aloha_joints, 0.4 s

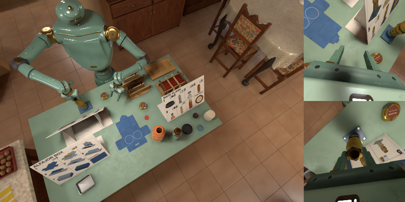R joints 106 25 -114 95 -105 83 -142, 476 -109 193, -1 0 -100, -9 100 0, 46. L joints 40 52 -42 120 -149 84 -11, 479 202 181, 43 -35 -83, -61 -79 1, 62. Torso joints 376. Base. Camera 1009 459 1303, -39 4 -92, 7 100 2
[0.690, 0.905, -0.727, 2.093, -2.597, 1.472, -0.197, 0.56, 1.842, 0.431, -1.991, 1.661, -1.839, 1.451, -2.480, 0.42, 0.376, 0.000, 0.000, 0.000]

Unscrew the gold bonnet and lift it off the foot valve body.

[0.690, 0.905, -0.727, 2.094, -2.598, 1.472, -0.196, 0.56, 1.809, 0.449, -1.949, 1.660, -1.878, 1.484, -1.917, 0.51, 0.376, 0.000, 0.000, 0.000]
